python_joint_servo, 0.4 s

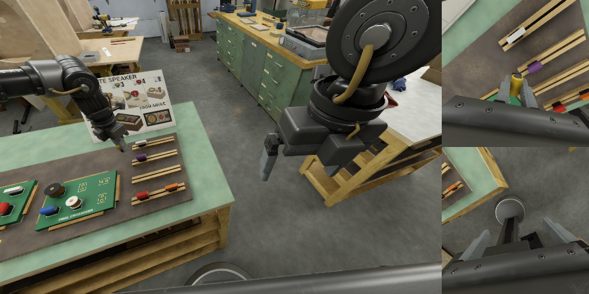R joints 139 29 -82 143 -66 49 -141, 277 -154 343, 0 0 -100, 0 -100 0, 110. L joints 107 36 -119 85 -72 15 -74, 581 343 110, 0 0 -100, -53 -85 0, 20. Torso joints 811. Base. Camera 129 -6 585, 66 -5 -75, -8 -100 0
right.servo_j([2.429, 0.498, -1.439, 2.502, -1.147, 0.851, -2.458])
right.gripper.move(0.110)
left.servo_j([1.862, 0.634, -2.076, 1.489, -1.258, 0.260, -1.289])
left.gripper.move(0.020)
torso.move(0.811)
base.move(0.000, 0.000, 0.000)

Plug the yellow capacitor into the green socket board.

right.servo_j([2.431, 0.500, -1.438, 2.502, -1.147, 0.854, -2.458])
left.servo_j([1.917, 0.835, -2.099, 1.673, -1.285, 0.203, -0.995])
left.gripper.move(0.000)
base.move(0.000, 0.000, -0.001)
